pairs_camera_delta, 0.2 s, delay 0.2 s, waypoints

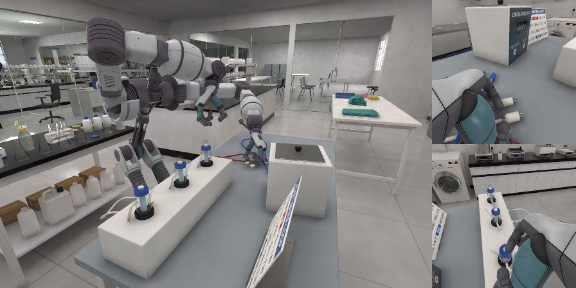R 0 -83 944, 41 91 4, -80 38 -46, 19, tips 25 31 133, 26 86 135, 9 55 92. L 183 98 1209, -40 91 3, -55 -27 79, 14, tips 24 -34 134, 26 -83 135, 8 -54 93. Base. Camera 1360, -2 -94 -33

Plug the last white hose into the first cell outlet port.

R: position x=+0 y=+0 z=+0 rotation rx=+0.3 ry=+0.0 rz=+0.3 thumb thumb_x=+0 thumb_y=+0 thumb_z=+0 index index_x=+0 index_y=+0 index_z=+0 middle middle_x=+0 middle_y=+0 middle_z=+0 | L: position x=+0 y=+9 z=+3 rotation rx=+0.0 ry=+0.7 rz=+0.2 grip=+1 thumb thumb_x=+0 thumb_y=+0 thumb_z=+0 index index_x=+0 index_y=+0 index_z=+0 middle middle_x=+0 middle_y=+0 middle_z=+0 | base forward=+0 left=+0 turn_left=+0.0
